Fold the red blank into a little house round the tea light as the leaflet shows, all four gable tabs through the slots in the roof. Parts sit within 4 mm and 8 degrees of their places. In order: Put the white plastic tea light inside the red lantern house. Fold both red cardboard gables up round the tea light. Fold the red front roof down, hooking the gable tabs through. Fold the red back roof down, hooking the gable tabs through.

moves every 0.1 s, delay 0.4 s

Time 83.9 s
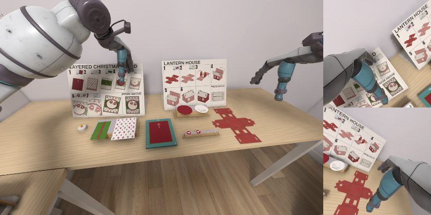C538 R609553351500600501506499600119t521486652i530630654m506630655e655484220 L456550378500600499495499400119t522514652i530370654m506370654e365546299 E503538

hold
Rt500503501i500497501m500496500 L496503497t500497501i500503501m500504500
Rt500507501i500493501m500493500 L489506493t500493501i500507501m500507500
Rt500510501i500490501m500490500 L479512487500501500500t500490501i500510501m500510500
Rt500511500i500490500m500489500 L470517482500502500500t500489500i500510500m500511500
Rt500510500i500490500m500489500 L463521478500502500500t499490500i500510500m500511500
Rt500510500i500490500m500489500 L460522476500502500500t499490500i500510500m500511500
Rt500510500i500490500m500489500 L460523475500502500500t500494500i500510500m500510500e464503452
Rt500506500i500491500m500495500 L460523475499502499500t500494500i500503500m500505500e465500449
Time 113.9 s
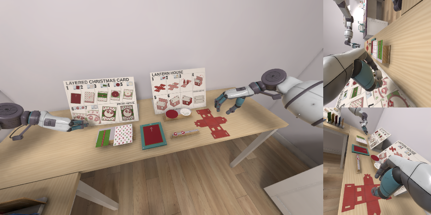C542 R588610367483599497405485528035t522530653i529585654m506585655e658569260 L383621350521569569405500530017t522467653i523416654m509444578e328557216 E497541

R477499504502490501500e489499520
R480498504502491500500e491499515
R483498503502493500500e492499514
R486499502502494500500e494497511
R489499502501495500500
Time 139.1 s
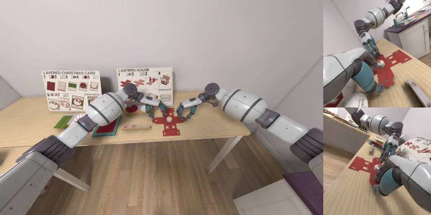C542 R538638378481597487402483512016t521539654i529575654m506576655e632585291 L492637381527596492404526492060t521483653i530402655m506402654e391602295 E497541

R500496487t500504499 L502496488
R500496488501500501500t500505499 L502496488
R499495489502499501500 L502496489t501495500
R499495491502499501500 L502495492
R499494493502499501500t501505499 L502494495499499500500t501495499
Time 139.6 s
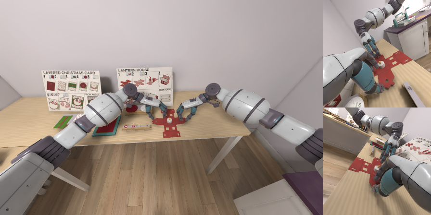C542 R538636374482598487402483512016t521539653i529575654m506576655e635583288 L493635377526596492404526491061t521484653i530402655m506402654e388601293 E497541

R497491495504499502500 L504491499499498500500t501495499
R495487497506498503500 L506488501499497500500
R493485497508497504500 L508486502498496500500t502495500
R492486496510497504500t501505499 L510486503498496501500
R490487495511496504500e507498492 L511487503498495501500t502495500
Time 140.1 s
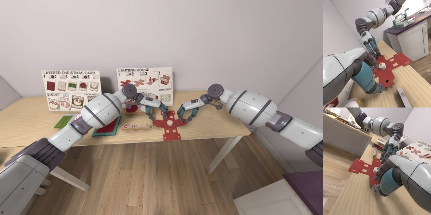C542 R538633369481598491402482511015t521540653i529575654m506576655e639582284 L494632373526596491404525490060t521483653i530402655m506402654e386601292 E497541

R489489495511496504500e506499493 L513488503498495500500
R488490495511496504500e504501494 L514490503498495500500
R487492495511496504500e503503494 L515491503498495500500t501496500
R486493496510496504500t501502500 L516492503498496500500
R486495497508497503500t501500501 L516494503498496500500
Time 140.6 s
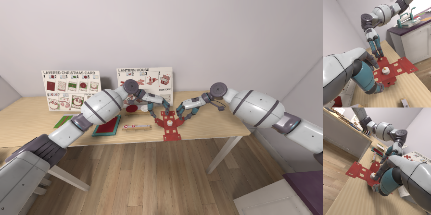C542 R533625368475597506403475502013t521542653i529575654m506576655e642582281 L498625374525596490404523482059t522481653i530402655m506402654e387598295 E497541

R487496497507498503500 L515496503499497500500t501498500
R488497497505498502500t500498501 L514497502499498500500
R489499498503499501500t500498500 L512498502500498500500t500501500
R490499499502499501500t500497500 L510499502
R492500500 L507499501t500502500
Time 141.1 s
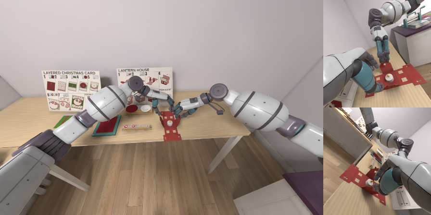C542 R526621366469593520405470491011t522544653i529575654m506576655e643583279 L505621375525596488406521474056t522478653i530402655m506402654e392596299 E497541

R494500500t500497500 L506499501t500502500
R496500500 Lt500502500
hold
Rt500498500 L500500500t500501500
hold
